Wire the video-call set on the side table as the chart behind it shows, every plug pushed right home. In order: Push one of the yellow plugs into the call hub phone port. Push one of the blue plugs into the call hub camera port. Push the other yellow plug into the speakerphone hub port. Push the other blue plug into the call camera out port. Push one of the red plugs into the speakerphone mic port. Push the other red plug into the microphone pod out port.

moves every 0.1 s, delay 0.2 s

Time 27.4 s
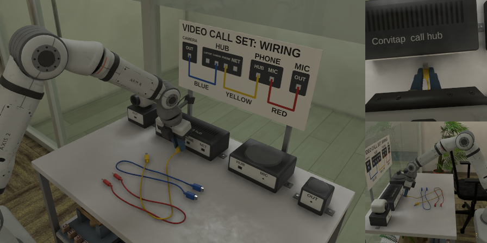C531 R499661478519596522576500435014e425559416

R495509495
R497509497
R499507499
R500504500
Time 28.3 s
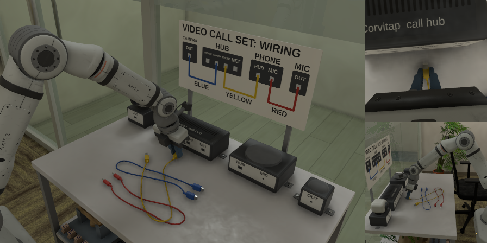C531 R497666475519596522576500434014e425559415

hold
hold
hold
R500502500
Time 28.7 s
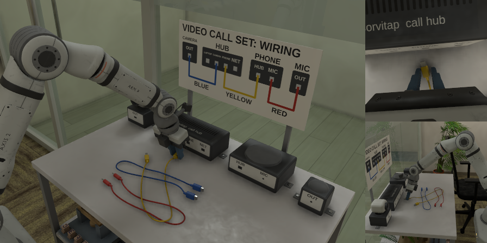C531 R497667475519596522576500434024e425559416

R500505500
hold
hold
R499501500500500500497
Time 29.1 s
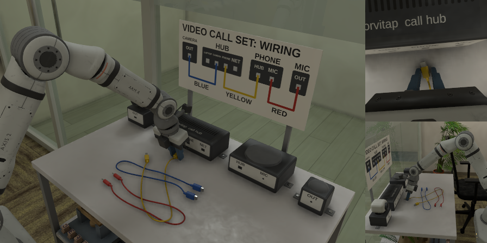C531 R497668475519596522576500434024e426559416

hold
R500501500500500500497
hold
R500501500499500500497
